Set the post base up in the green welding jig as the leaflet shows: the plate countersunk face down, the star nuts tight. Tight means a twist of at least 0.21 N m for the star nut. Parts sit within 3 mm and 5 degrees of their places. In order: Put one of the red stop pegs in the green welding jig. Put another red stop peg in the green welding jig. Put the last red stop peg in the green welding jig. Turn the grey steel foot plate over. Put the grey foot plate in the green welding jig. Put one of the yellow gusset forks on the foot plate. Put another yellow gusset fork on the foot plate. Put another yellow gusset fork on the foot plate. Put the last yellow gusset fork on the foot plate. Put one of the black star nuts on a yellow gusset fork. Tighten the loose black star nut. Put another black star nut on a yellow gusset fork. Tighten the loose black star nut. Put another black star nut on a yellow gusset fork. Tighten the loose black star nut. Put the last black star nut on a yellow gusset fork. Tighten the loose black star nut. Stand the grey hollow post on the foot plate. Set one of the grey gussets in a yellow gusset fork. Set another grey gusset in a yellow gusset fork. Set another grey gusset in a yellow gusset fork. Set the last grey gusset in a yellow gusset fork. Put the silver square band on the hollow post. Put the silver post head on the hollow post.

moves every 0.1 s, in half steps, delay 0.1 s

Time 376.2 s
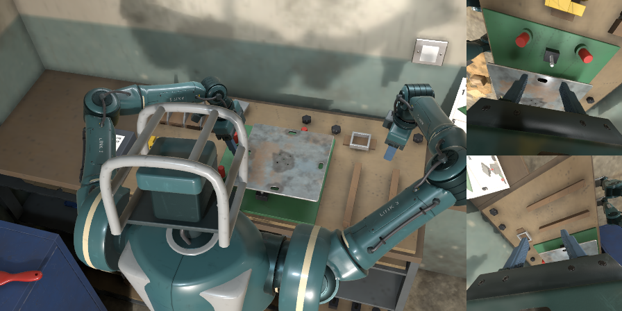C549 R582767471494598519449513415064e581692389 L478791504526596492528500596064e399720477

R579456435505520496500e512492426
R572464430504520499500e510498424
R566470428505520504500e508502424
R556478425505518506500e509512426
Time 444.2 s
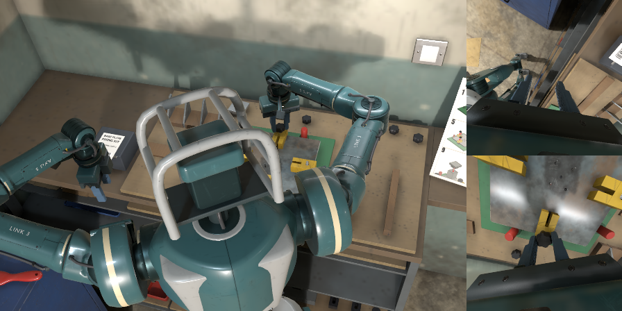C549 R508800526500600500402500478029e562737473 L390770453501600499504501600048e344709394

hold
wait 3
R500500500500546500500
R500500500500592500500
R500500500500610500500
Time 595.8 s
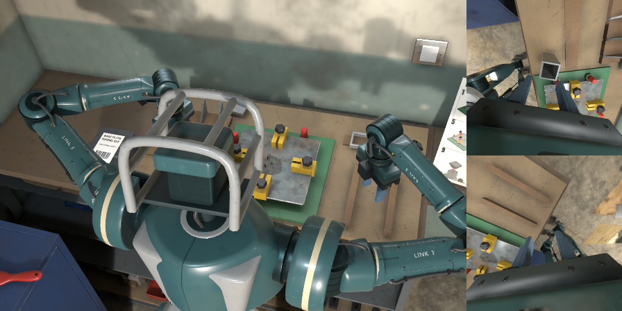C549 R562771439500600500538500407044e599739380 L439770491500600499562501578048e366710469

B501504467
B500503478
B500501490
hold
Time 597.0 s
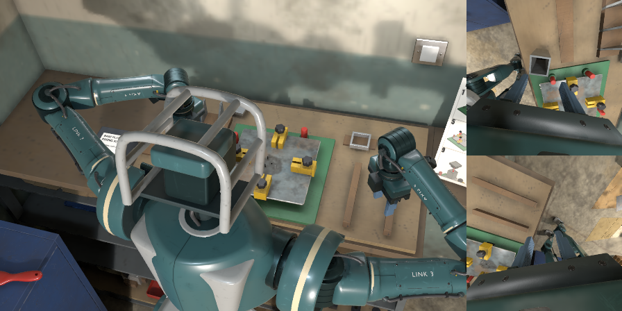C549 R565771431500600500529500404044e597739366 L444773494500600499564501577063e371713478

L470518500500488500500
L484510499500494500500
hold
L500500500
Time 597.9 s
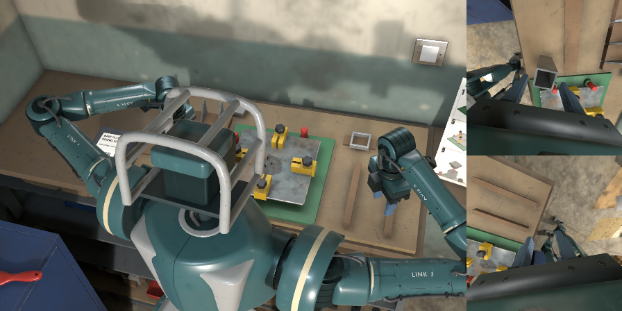C549 R565771431500600500529500404044e597739366 L437780494500600499557501582063e365720475

L500558500
L500550500e502520506
L500536500
L500518500
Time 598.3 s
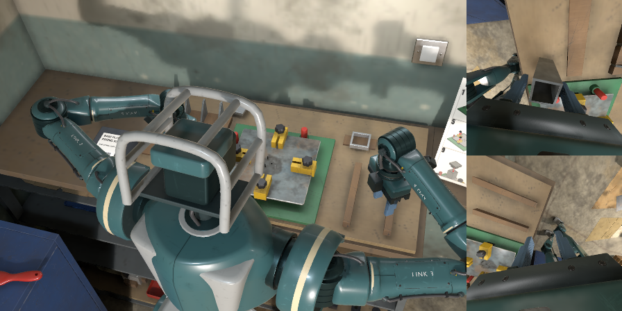C549 R565771431500600500529500404044e597739366 L437791494500600499557501582063e366724477

hold
hold
L500500500500498500460
L500500500500498500460
L500500500500500500460
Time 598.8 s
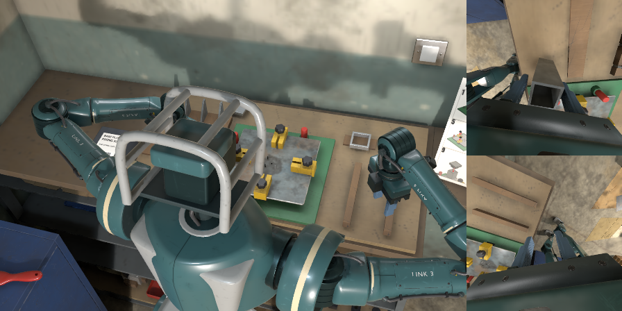C549 R565771431500600500529500404044e597739366 L437793494500600499557501582062e366724477

L500500500500502500460
L499500498500500500460
L499500498500500500490
L500496500500500500490
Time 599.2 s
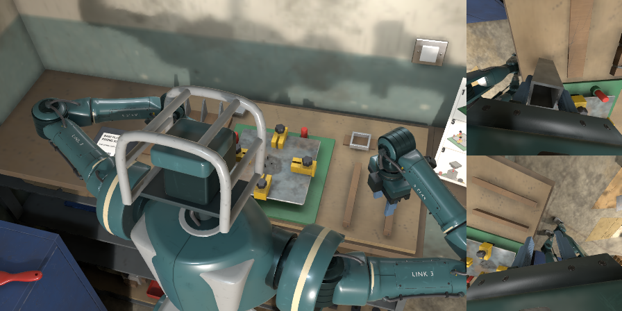C549 R565771431500600500529500404044e597739366 L437793494500600499557501582045e366724477

L500480500500500500490
L502458499
L512430496502506499500
L526412491503514500500
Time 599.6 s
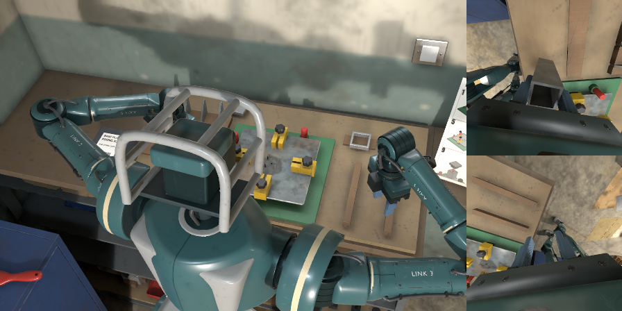C549 R565771431500600500529500404044e597739366 L437787494500600499557501582045e365724476

L545420483501524502500
L561442474500532500500e550454530
L568464471499536498500e556456531
L567476472500536497500e559462528
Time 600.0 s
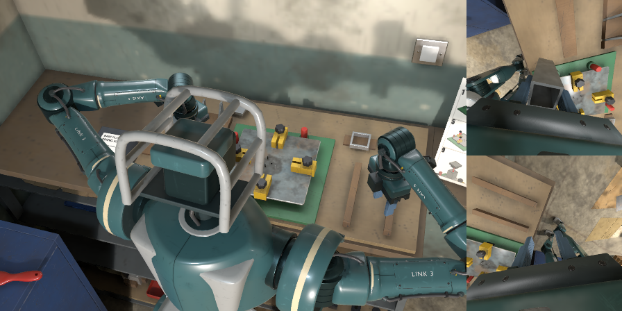C549 R565771431500600500529500404044e597739366 L446774490499600499570501572045e372716481

L565480473500536500500e562464529
L566482475500536500500
L566482480500536500500
L566482490502536499500
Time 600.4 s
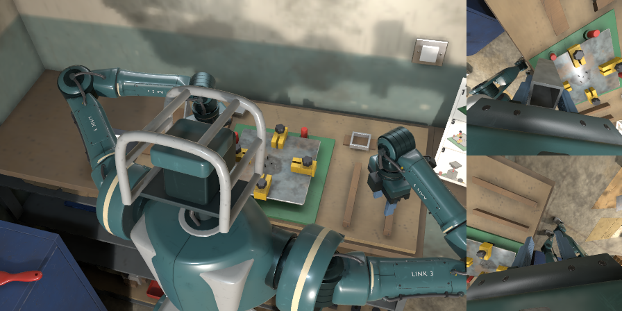C549 R565771431500600500529500404044e597739366 L462770484499600499588501547045e386709487

L563482500500536497500
L562484509499536498500
L560482520500536500500
L561482527502536499500
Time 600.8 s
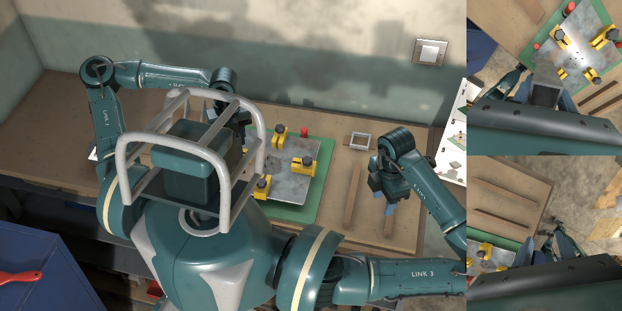C549 R565771431500600500529500404044e597739366 L476767485499600498598501522045e400706491

L561482534502536499500
L559484538500534500500
L559488541500534500500
L556496541502536499500
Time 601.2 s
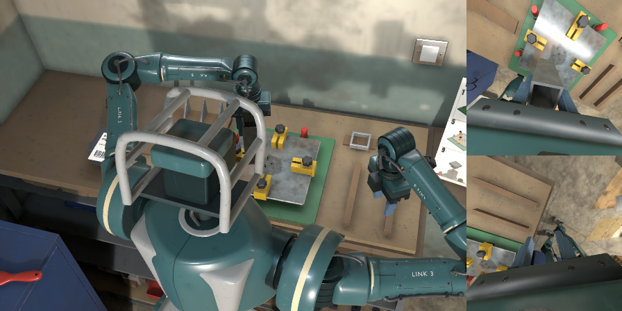C549 R565771431500600500529500404044e597739366 L489764492499600498600501495045e413706493

L552514536502534499500e551512504
L545534529502528499500e546518505
L526544518500516500500e526522505
L508540507e511518504
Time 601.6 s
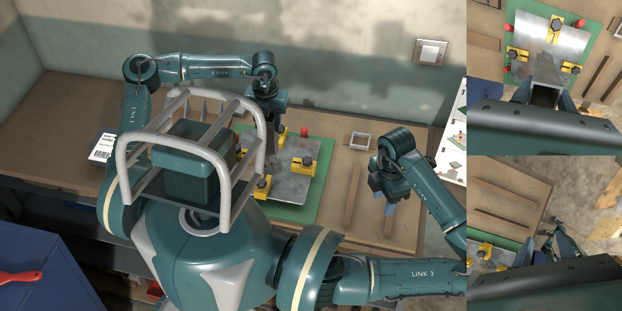C549 R565771431500600500529500404044e597739366 L498768499499600499597500474045e424709494

L497522500
hold
hold
hold
hold
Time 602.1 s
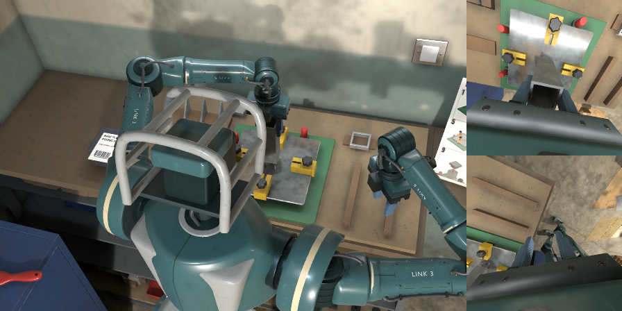C549 R565771431500600500529500404044e597739366 L500774500499600498596500472045e425712495

hold
hold
L499494498
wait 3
L500500500
L500504500
L500506500
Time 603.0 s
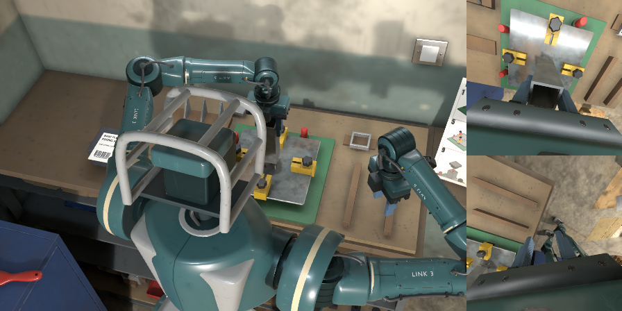C549 R565771431500600500529500404044e597739366 L499775500499600498596500472045e425712495

L500506500502502499500
L500506500
L500506500
L500506500
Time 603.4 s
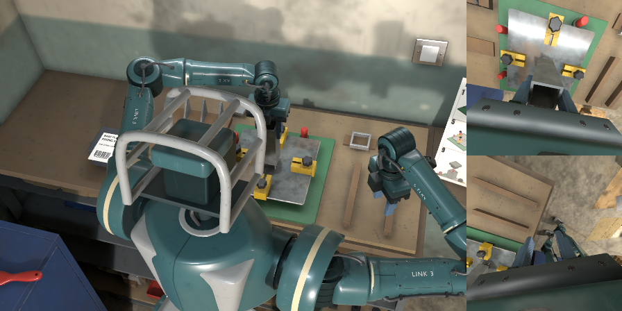C549 R565771431500600500529500404044e597739366 L499777500500600499596500471045e425713495

L500508500
L500508500
L499506498
L500506497
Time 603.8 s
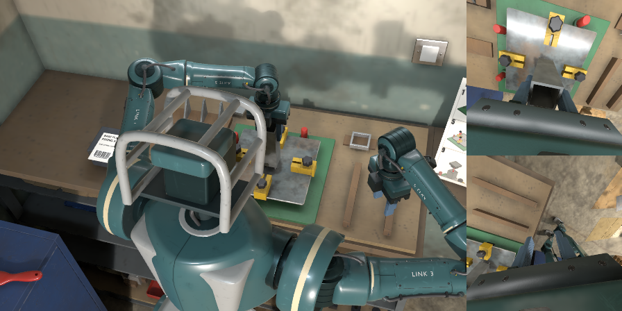C549 R565771431500600500529500404044e597739366 L499780500500600499596500471045e425714496

L502506499
L500506500
L500504500
L499506498
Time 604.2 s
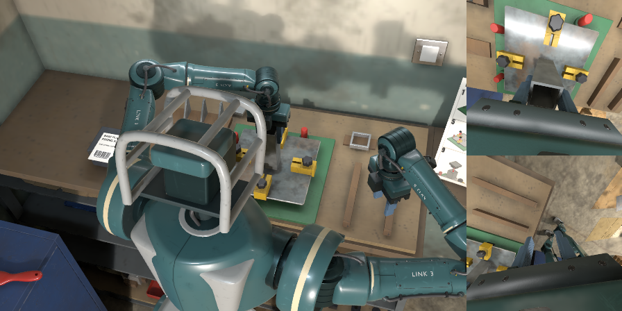C549 R565771431500600500529500404044e597739366 L500782500500600499596500471045e426716496

L499510498
hold
L500496500
hold
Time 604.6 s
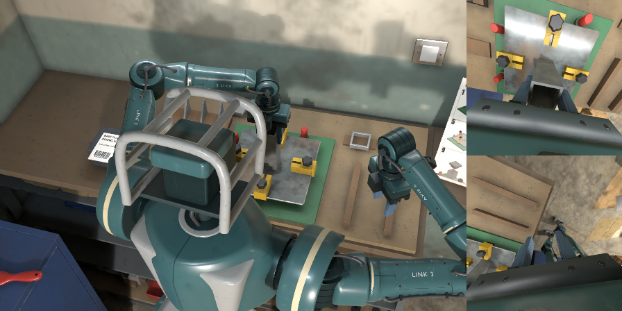C549 R565771430500600500529500404044e597739366 L500782500499600499596500471045e426716496

hold
hold
hold
hold
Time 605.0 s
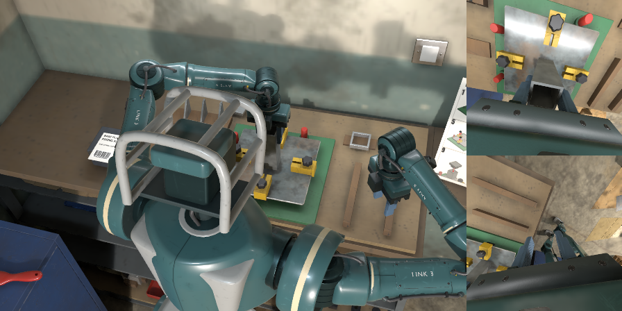C549 R565771431500600500529500404044e597739366 L500782500500600499596500471045e426716496

L499500498500500500518
hold
hold
hold
hold
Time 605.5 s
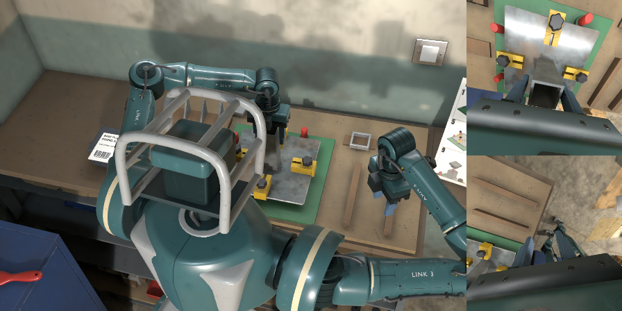C549 R565771431500600500529500404044e597739366 L500782500500600499596500471063e426716496

hold
L500490500
L500470500
L500442503
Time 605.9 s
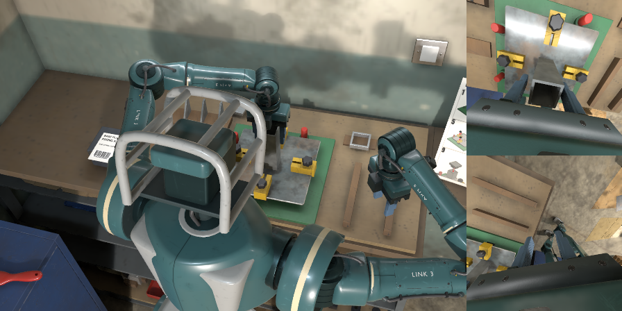C549 R565771431500600500529500404044e597739366 L499782500500600499596500471063e426715496

L496418505501504502500
L483416518504520502500
L464434535508544504500
L449466549510564507500
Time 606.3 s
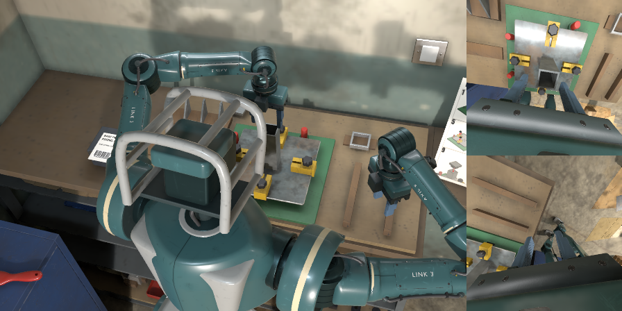C549 R565771430500600500529500404044e597739366 L497765503499600501592501461063e424709494

L444498555513572508500
L444518555513574508500
L445526554513576508500
L445526554513576508500e443514498
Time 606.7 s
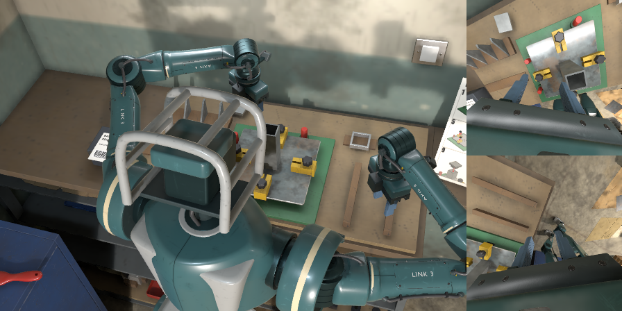C549 R565771431500600500529500404044e597739366 L487764513497599510565509425063e414710495

L447528553513576508500
L445528554513576508500
L444528555514574509500
L442528556514574512500
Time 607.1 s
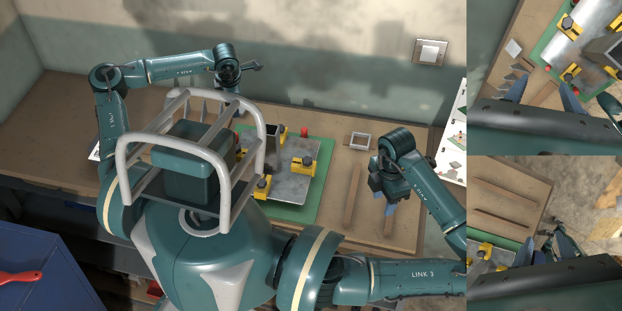C549 R565771431500600500529500404044e597739366 L473771526502598521507521402063e402714494

L442530556514574515500
L441530557516574518500
L441528557517572520500
L441528555518570524500e465510487
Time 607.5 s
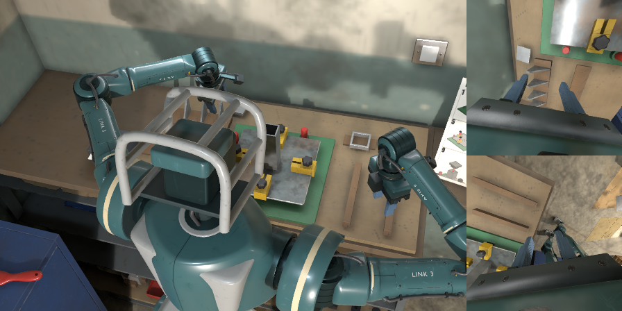C549 R565771431500600500529500404044e597739366 L462776537505596529459528413063e391720492

L443528553519570526500
L445526554519570526500
L445528554519570528500
L447526553521570527500
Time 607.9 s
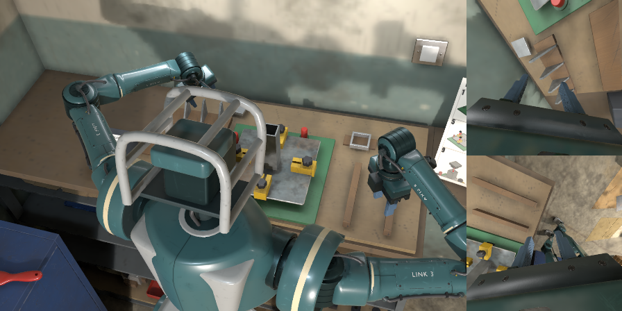C549 R565771431500600500529500404044e597739366 L449783550507592540414525456063e383723489

L447526553521570527500
L447532553519568526500
L449538551519566526500
L456544541516552521500
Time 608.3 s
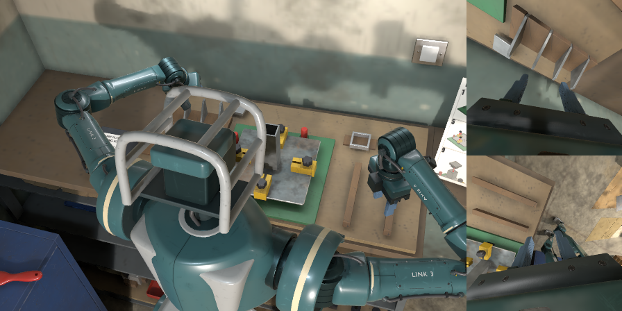C549 R565771431500600500529500404044e597739366 L437790562512587548401510508063e377727486

L474544525510532513500
L490534510504514505500
hold
hold
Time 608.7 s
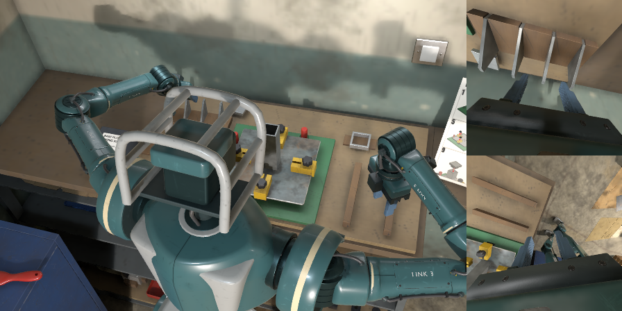C549 R565771431500600500529500404044e597739366 L432798567516585550404501529063e375730485

hold
L500500500
hold
L501502502
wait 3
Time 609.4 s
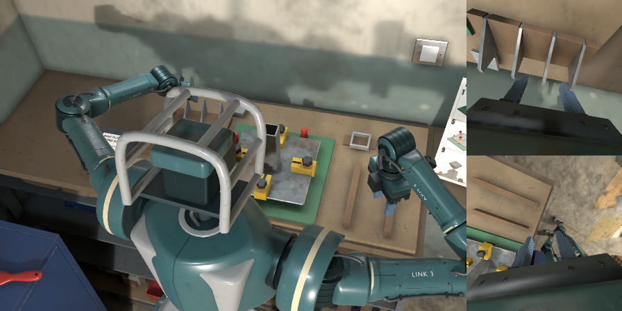C549 R565771431500600500529500404044e597739366 L432798567516585550404501529063e376730485

L500500500500500500461
hold
hold
hold
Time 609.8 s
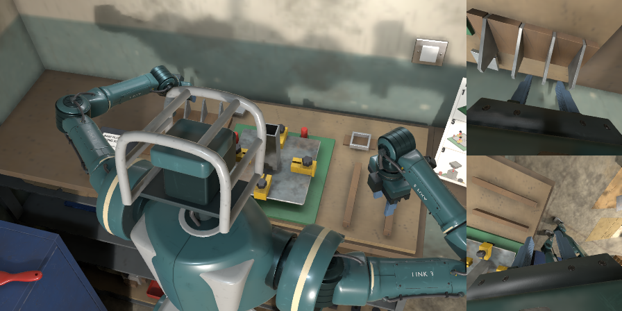C549 R565771431500600500529500404044e597739366 L432798567516585550404501529048e376730485

hold
hold
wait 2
L500508500
L502524499501502502500e504502502
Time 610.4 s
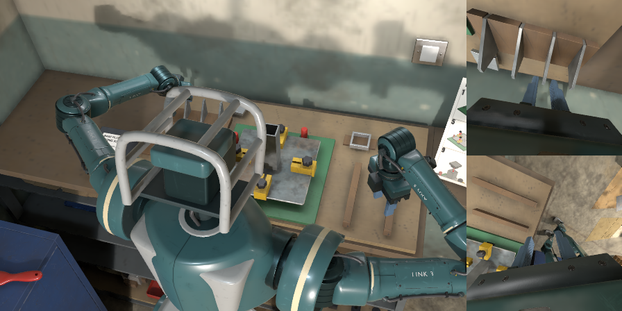C549 R565771431500600500529500404044e597739366 L433798567516585550404501529024e376730485

L502538499e510504507
L502546499500500500500
L500546497
L499538498
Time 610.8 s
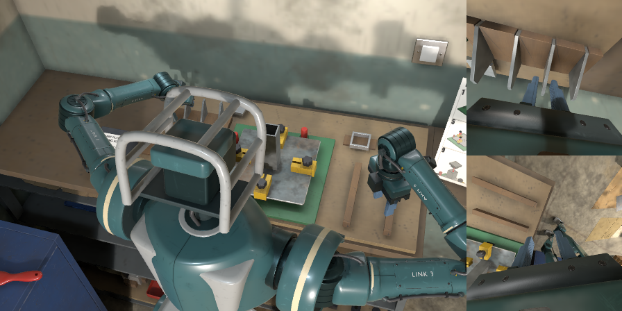C549 R565771431500600500529500404044e597739366 L433804567516585550404500529024e378732487

L500522500
hold
hold
L500500500
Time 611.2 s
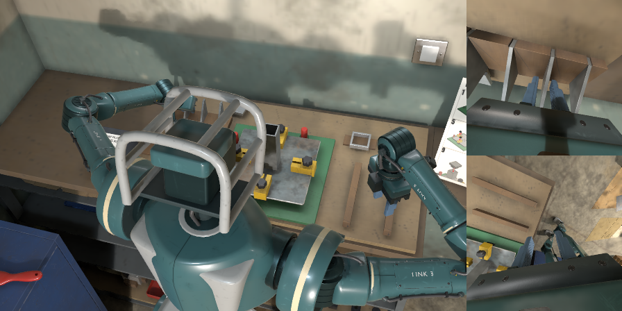C549 R565771431500600500529500404044e597739366 L433810566516585550404500529024e379733487

hold
L500500500500500500476
hold
hold
hold
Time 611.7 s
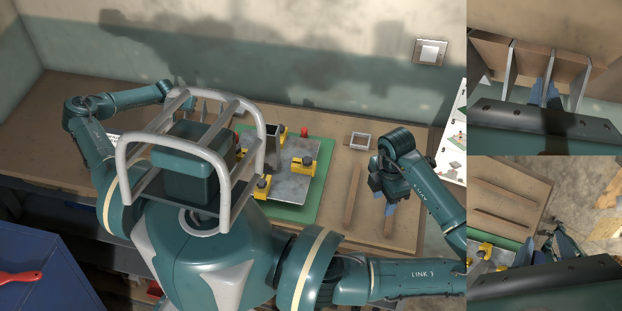C549 R565771431500600500529500404044e597739366 L433810566516585550404500529006e379733487

hold
hold
L500488500
L500468500
L503450490496486491500
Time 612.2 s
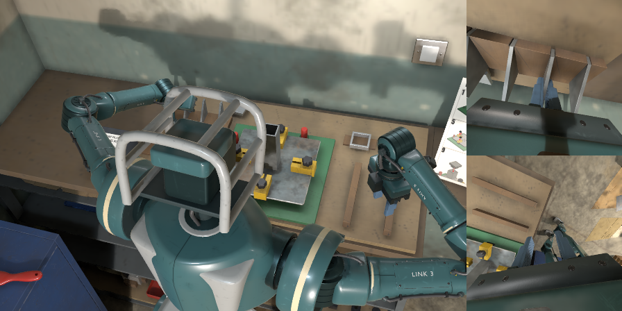C549 R565771431500600500529500404044e597739366 L433810566516585550404500529006e378733487

L507444472486462478500
L511450462479446469500
L510466457475440464500
L511480454474436462500
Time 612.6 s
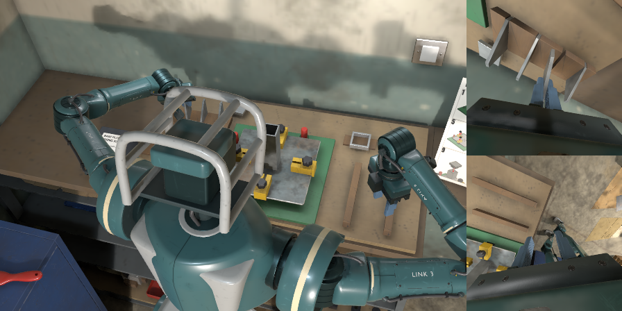C549 R565771431500600500529500404044e597739366 L434798560516588545402519499006e375731485

L511488454475436464500e487494490
L513490455475436464500e487492490
L513488455473434465500
L512488453472434466500
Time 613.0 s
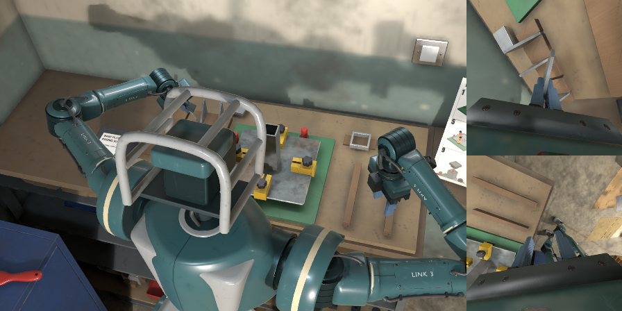C549 R565771431500600500529500404044e597739366 L437796550521590537422538450006e371729482

L512490453471434469500
L512490453471434469500
L512488453471434472500
L511488454469434473500
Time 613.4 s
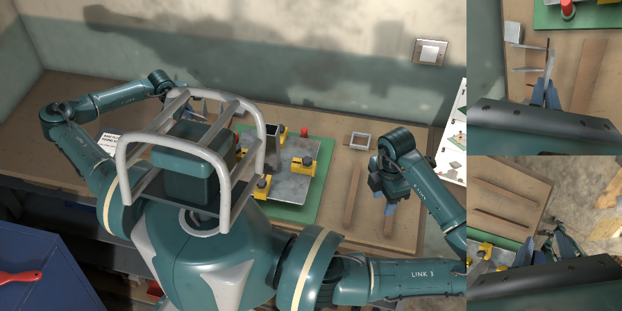C549 R565771431500600500529500404044e597739366 L439794540525592530466537413006e368730479

L512488456468434474500
L515488456466432475500
L517488460467432477500
L521488461467432480500e498492497
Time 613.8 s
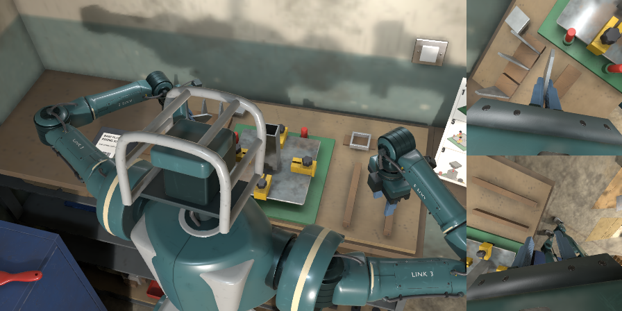C549 R565771431500600500529500404044e597739366 L442791531530593521519516403006e365730477

L525490463466432481500
L529488468464432482500
L531488471464434482500
L533488475464434485500
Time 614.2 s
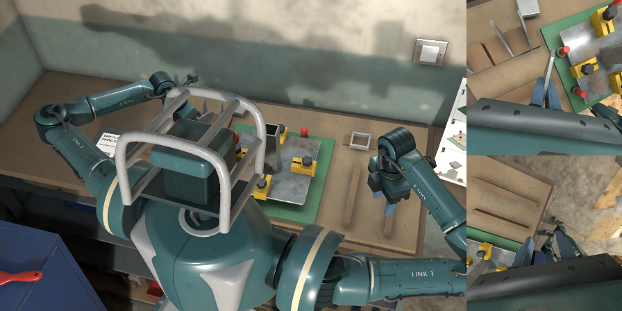C549 R565771431500600500529500404044e597739366 L447789524533593514560491420006e365729477

L536488478462432486500
L537488479460432487500
L538488481462434489500e518486514
L538488481461434492500
